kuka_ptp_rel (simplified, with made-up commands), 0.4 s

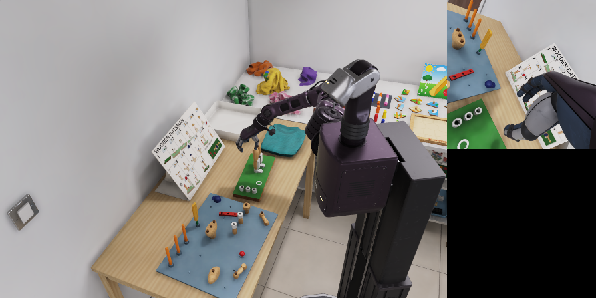R joints 113 118 -138 89 103 -29 -40, 261 -548 249, 1 -4 -100, 100 1 1, 48, tips 13 9 104, 20 70 105, 5 70 105, -8 34 56, -18 33 50. Torso joints 852. Base. Camera 392 758 1335, -1 -77 -63, -99 8 -8

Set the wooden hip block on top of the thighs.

PTP_REL {A1 -0.61, A2 -4.07, A3 -7.47, A4 8.89, A5 -33.25, A6 7.90, A7 40.40}
GRIP(48.3)
SET_torso({t1 1.0})
